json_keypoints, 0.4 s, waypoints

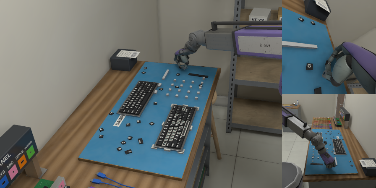R 449 -607 27, 0 0 -100, 52 -85 0, 0, tips 18 35 104, 19 59 104, 7 32 77, -8 29 70, -16 30 61. Base. Camera 570 942 872, 5 -84 -54, -100 -1 -8
{"arm": {"points": [448.7, -606.5, 147.2, 443.3, -598.5, 27.2, 453.8, -615.5, 27.2], "thumb": [18.3, 34.9, 104.3], "index": [19.3, 59.4, 104.2], "middle": [6.6, 32.4, 77.0], "ring": [-8.1, 29.1, 70.0], "little": [-16.3, 30.0, 60.6]}, "base": [0.0, 0.0, 0.000]}

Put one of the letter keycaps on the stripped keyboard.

{"arm": {"points": [449.0, -605.6, 151.2, 443.5, -597.5, 31.2, 454.1, -614.5, 31.2], "thumb": [18.0, 37.7, 101.7], "index": [20.0, 53.9, 101.4], "middle": [6.6, 31.4, 71.7], "ring": [-8.0, 28.4, 63.6], "little": [-16.6, 30.6, 57.4]}}
